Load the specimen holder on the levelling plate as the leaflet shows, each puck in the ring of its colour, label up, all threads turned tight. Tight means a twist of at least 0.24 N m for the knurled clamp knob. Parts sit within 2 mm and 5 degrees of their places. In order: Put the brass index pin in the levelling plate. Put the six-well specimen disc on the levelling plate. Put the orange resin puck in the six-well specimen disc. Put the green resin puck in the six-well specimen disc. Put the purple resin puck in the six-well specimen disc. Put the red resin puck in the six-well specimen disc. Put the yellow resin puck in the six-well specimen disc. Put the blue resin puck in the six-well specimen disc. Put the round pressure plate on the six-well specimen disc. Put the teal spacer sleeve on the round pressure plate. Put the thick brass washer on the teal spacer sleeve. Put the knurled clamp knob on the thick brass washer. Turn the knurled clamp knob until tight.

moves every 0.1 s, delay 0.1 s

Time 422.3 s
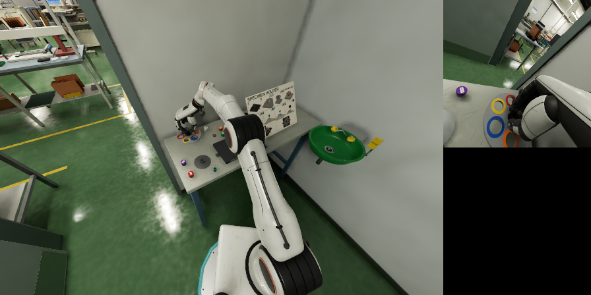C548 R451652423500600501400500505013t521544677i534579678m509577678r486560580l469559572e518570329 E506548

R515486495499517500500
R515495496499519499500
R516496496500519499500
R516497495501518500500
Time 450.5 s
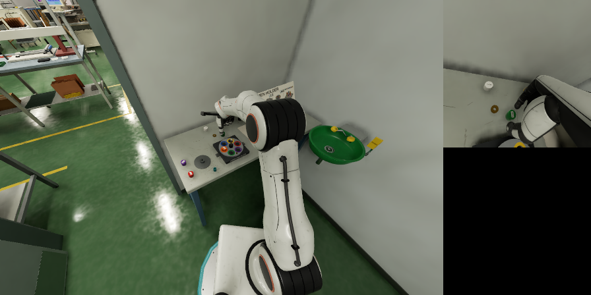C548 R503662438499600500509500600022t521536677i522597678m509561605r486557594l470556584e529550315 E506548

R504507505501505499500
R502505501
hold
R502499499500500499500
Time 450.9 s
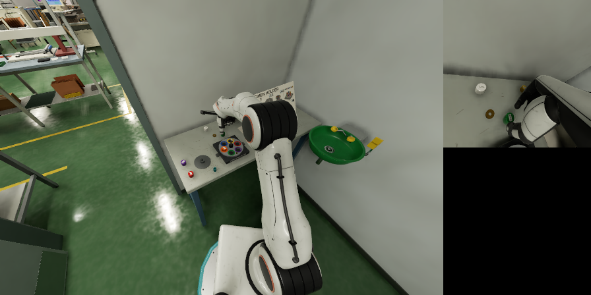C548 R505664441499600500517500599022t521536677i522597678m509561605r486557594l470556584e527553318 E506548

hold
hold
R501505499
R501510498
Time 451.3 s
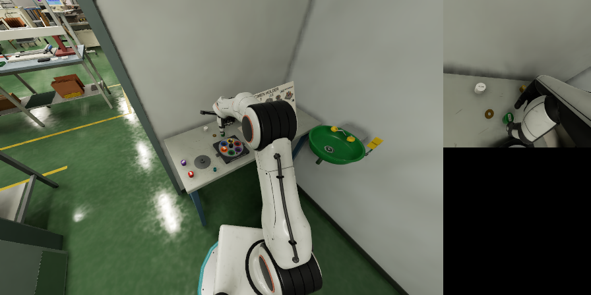C548 R505664441500600500517500599022t521536677i522597678m509561605r486557594l470556584e527553318 E506548

R501513498
R501511499
R502509499
R502507499
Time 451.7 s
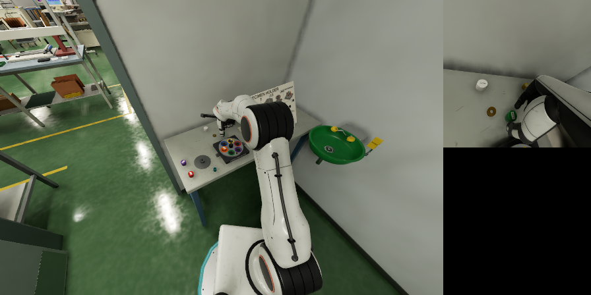C548 R505670441500600500517500599022t521536677i522597678m509561605r486557594l470556584e527555319 E506548

R501503499
hold
hold
Rt500504500i500498500
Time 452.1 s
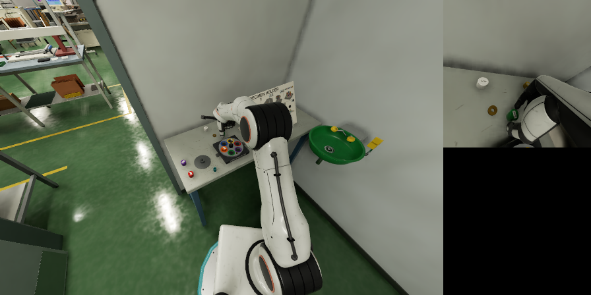C548 R505672441500600500517500599022t521536677i522597678m509561605r486557594l470556584e527556320 E506548

Rt500506500i500496500
Ri500496500
Rt500505500i500495500
Rt500505500i500495500
Ri500495500
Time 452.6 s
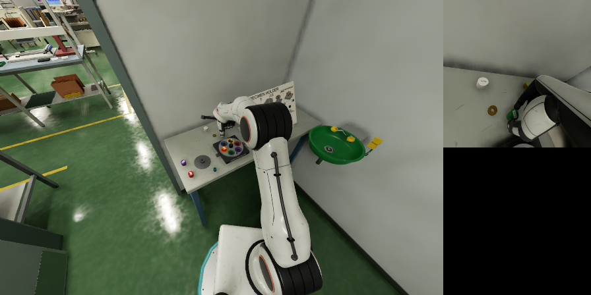C548 R505672441500600500517500599014t521542677i522593678m509561605r486557594l470556584e527556320 E506548

Rt500502499i500498499
Rt500505498i500495498m500500498r500500498l500500499
Rt501509497i501491497m500499495r500500496l501500496
Rt501510498r500500496l501501496
Rm500500495r500500496l501501496
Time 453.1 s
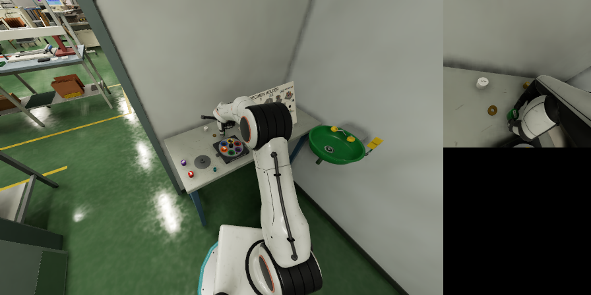C548 R505672441500600500517500599010t522544676i522590678m509561602r486557591l470556582e527556320 E506548

Ri501491498m500500495r500500496l501501497
Rr500500496l501501497
Rm500500496r500501496l500501497
Rm500500496r500501496l500501497
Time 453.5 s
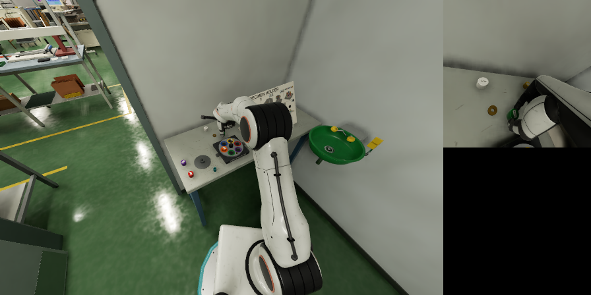C548 R505672441500600500517500599010t522544677i522590678m510561596r486557586l470557577e527556320 E506548

R501497499
R501490499m500501496r499501496l500501497
R501479499
R500466498
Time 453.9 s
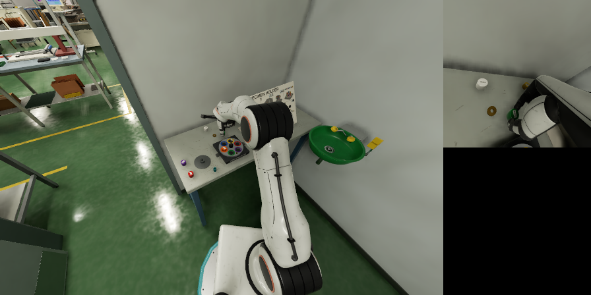C548 R505669441500600500517500599010t522544677i522590678m510562591r486558582l469559574e527555320 E506548

R500456496500501500500m499502498r500502498l500501499
R499452490500504500500
R498455481499507500500
R496468468499512500500
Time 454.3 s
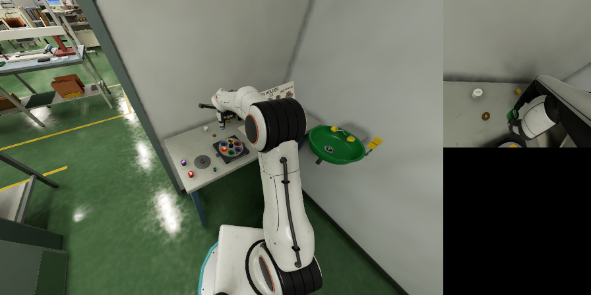C548 R505651438500600501522499598011t522544677i522590678m509564589r486560580l469560572e528549313 E506548

R496483459499516500500
R499494457499517500500
R503498457499517500500
R510500458498518499500
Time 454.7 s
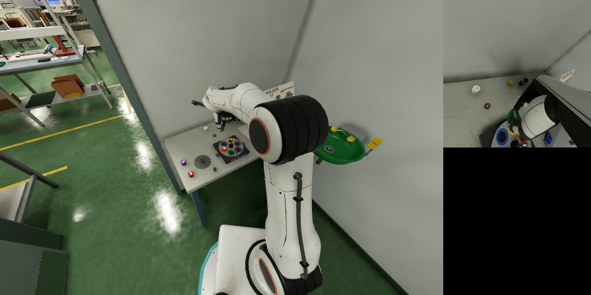C548 R504643419499600502547499588011t522544677i522590678m509564589r486560580l469560572e528539297 E506548

R515501460498518499500
R521503461498518500500
R525506464498517500500t500509498r499501499
R525518469498515499500
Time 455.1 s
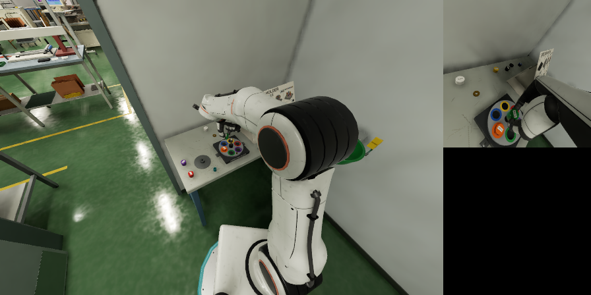C548 R510644405499600501566500575011t522544677i522590678m509564589r486560580l469560572e529536291 E506548

R521531475499512499500
R512535485499507499500
R505532494499503499500
R502524498
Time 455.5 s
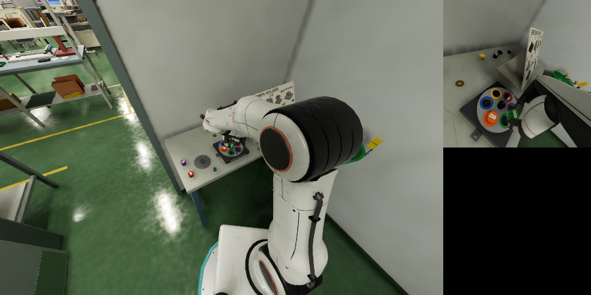C548 R517657396499600501576500564011t521544677i522590678m509564589r485561579l469560572e530536290 E506548

R501515499
R501506499
hold
hold
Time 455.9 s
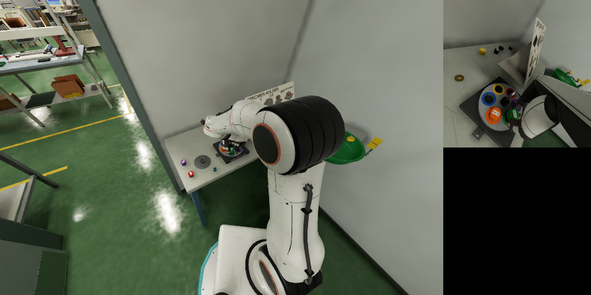C548 R517663396500600500577500564011t521544677i522590678m509564589r485561579l469560572e528538294 E506548

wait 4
R501501498
R501503498
R501504499
R501504499
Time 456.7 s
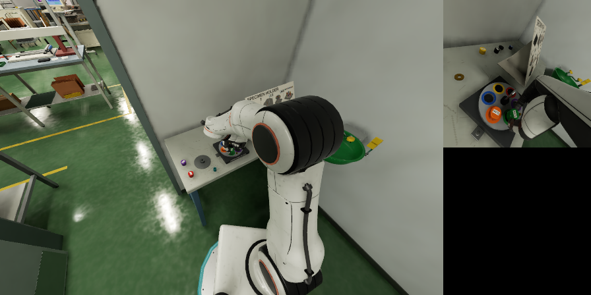C548 R517664396500600500577500564011t521544677i522590678m509564589r485561579l469560572e528538294 E506548

R501504499
R501503499
hold
R501500499
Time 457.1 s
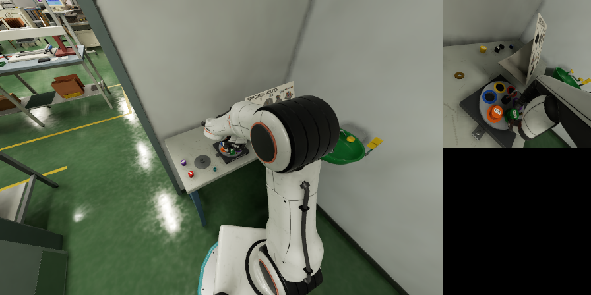C548 R517666396500600500577500564011t521544677i522590678m509564589r485561579l469560572e527538295 E506548

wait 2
R500500499
R500502499
hold
R501501499
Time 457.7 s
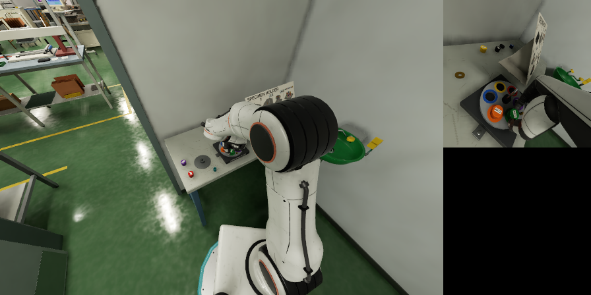C548 R517666396500600500577500564011t521544677i522590678m509564589r485561579l469560572e527539295 E506548

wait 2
Rt500507498i501493498
Rt500502499i500498499
R501499498t500499500i500501500
Rt500499500i500501500
R501499499t500498500i500502500
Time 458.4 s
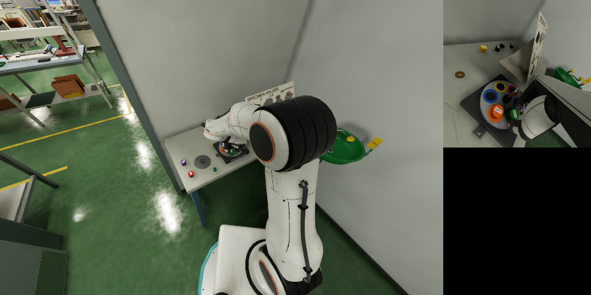C548 R517667396500600500577500564013t521543677i521591678m509564589r485561579l469560572e527539295 E506548

Rt500497500i500502500
Rt500493500i500506500m500499502r500499502l500499502
Ri500504500m500500503l500500504
Rt500496500i500502500m500498510r500497509l500498505
